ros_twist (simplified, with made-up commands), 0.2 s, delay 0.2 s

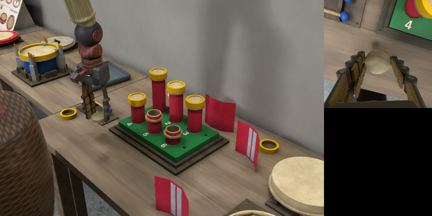R 420 133 101, 0 1 -100, 46 -89 -1, 52. Base. Camera 12 -890 732, 47 73 -50, 83 -55 -2

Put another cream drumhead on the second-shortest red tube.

twist: {linear: {x: 0.159, y: -0.142, z: 0.084}, angular: {x: 0.00, y: -0.02, z: 0.52}}
gripper: {position: 0.052}
cmd_vel: {linear: {x: 0.000, y: 0.000}, angular: {z: 0.00}}
